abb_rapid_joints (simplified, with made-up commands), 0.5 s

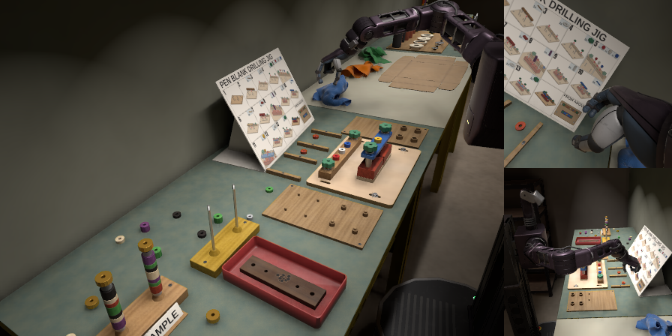R joints 122 64 -122 104 80 -51 57, 544 -263 155, 3 21 -98, 99 -13 0, 39, tips 13 14 104, 20 65 105, 5 65 105, -8 34 55, -18 33 50. Torso joints 629. Base. Camera 261 1048 588, 36 -79 -51, -92 -39 -5
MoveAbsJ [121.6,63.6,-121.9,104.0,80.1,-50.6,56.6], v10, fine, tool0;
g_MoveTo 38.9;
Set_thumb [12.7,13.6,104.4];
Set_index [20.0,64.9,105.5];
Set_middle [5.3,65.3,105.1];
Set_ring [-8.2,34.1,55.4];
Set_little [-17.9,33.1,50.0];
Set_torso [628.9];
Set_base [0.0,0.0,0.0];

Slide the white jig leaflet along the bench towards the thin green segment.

MoveAbsJ [110.2,62.7,-119.3,85.3,95.4,-40.2,32.6], v200, fine, tool0;
g_MoveTo 8.4;
Set_thumb [12.7,27.1,104.4];
Set_index [20.1,48.1,105.7];
Set_middle [5.3,48.5,105.3];
Set_ring [-8.2,34.1,55.5];
Set_little [-17.8,33.0,49.3];
